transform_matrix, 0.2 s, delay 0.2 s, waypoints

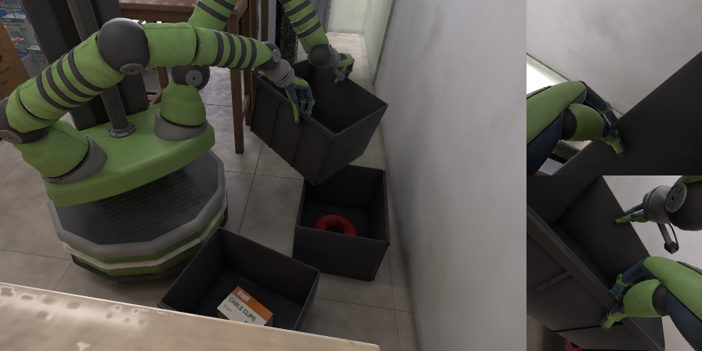R 316 478 519, 23 4 -97, -11 99 2, 6, tips 17 33 148, 24 54 143, 6 55 143. L 209 765 523, -35 34 -87, -3 -94 -35, 2, tips 14 -32 146, 22 -50 144, 7 -50 144. Camera 996 -158 1116, -59 43 -68, 58 81 0
right matrix: -0.966 -0.108 0.234 0.316 -0.101 0.994 0.041 0.478 -0.237 0.016 -0.971 0.519; gripper: 0.006; thumb: 0.017 0.033 0.148; index: 0.024 0.054 0.143; middle: 0.006 0.055 0.143
left matrix: 0.935 -0.032 -0.352 0.209 0.096 -0.935 0.340 0.765 -0.340 -0.352 -0.872 0.523; gripper: 0.002; thumb: 0.014 -0.032 0.146; index: 0.022 -0.050 0.144; middle: 0.007 -0.050 0.144

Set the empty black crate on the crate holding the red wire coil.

right matrix: -0.961 0.225 0.159 0.324 0.222 0.974 -0.037 0.454 -0.163 -0.001 -0.987 0.522; gripper: 0.000; thumb: 0.014 0.055 0.144; index: 0.021 0.038 0.136; middle: 0.005 0.049 0.141
left matrix: 0.927 -0.321 -0.194 0.317 -0.214 -0.878 0.429 0.759 -0.308 -0.356 -0.882 0.525; gripper: 0.000; thumb: 0.018 -0.058 0.143; index: 0.020 -0.033 0.136; middle: 0.006 -0.039 0.140
